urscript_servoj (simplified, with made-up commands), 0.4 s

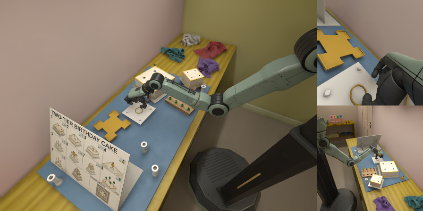R joints -54 28 82 -2 -71 3, 479 569 57, 3 4 -100, 62 78 5, 30, tips 21 22 130, 22 90 132, 8 52 89, -13 48 79. Torso joints 618. Base. Camera -168 654 790, 62 -23 -75, -35 -94 -1
servoj([-0.9418, 0.4972, 1.4391, -0.0348, -1.2414, 0.0447])
rq_move(189)
set_thumb([0.021, 0.022, 0.130])
set_index([0.022, 0.090, 0.132])
set_middle([0.008, 0.052, 0.089])
set_ring([-0.013, 0.048, 0.079])
set_torso([0.618])
set_base([0.000, 0.000, 0.0000])

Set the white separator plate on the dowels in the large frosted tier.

servoj([-0.9482, 0.4771, 1.4788, -0.0326, -1.2625, 0.0417])
rq_move(188)
set_thumb([0.022, 0.022, 0.129])
set_index([0.021, 0.090, 0.132])
set_middle([0.008, 0.052, 0.090])
set_ring([-0.013, 0.048, 0.080])
set_base([0.000, 0.000, 0.0004])
